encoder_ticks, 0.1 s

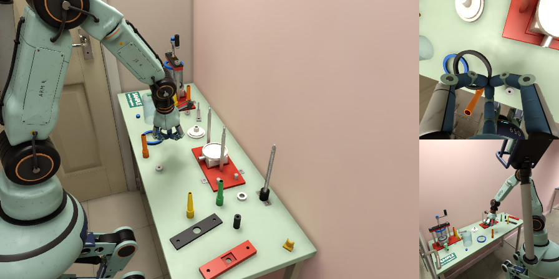R joints -17 6 127 19 26 108, 361 162 90, 11 24 -96, -29 -92 -26, 4, tips 0 -11 133, 8 5 132, -8 5 132. Torso joints 107. Base. Camera 158 -691 741, 31 73 -60, 93 -36 3
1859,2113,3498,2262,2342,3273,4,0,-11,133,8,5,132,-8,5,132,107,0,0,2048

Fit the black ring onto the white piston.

1847,2150,3457,2348,2316,3251,0,0,-8,131,6,1,130,-7,3,131,107,0,0,2048
